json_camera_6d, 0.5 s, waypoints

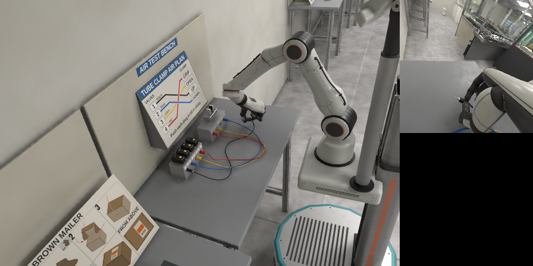R 282 -65 1838, 4 72 69, 95 -24 20, 0, tips 25 52 155, 26 79 157, 10 64 91, -14 61 81, -31 59 74. Base. Camera 1122, -13 -79 -60
{"arm": {"position": [0.282, -0.065, 1.838], "rotation": [-0.310, -0.647, 0.697, 0.950, -0.242, 0.197], "gripper": 0.000, "thumb": [0.025, 0.052, 0.155], "index": [0.026, 0.079, 0.157], "middle": [0.010, 0.064, 0.091], "ring": [-0.014, 0.061, 0.081], "little": [-0.031, 0.059, 0.074]}, "base": [0.000, 0.000, 0.000]}

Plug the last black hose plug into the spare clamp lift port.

{"arm": {"position": [0.273, -0.042, 1.800], "rotation": [-0.635, -0.543, 0.550, 0.772, -0.414, 0.483], "gripper": 0.000, "thumb": [0.026, 0.064, 0.149], "index": [0.028, 0.068, 0.151], "middle": [0.010, 0.064, 0.090], "ring": [-0.015, 0.061, 0.079], "little": [-0.030, 0.059, 0.072]}, "base": [0.000, 0.000, 0.000]}
